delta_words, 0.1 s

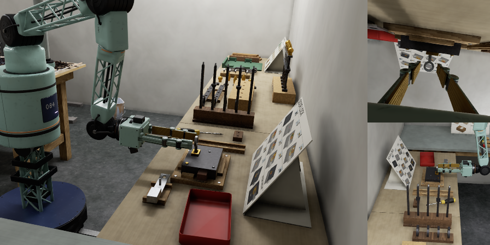R 35 493 1122, 97 3 -23, 23 0 97, 58. Base. Camera 1362, 1 35 93, 100 -4 0

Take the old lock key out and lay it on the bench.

R right 11 near 2 tipaway 0 B500500500
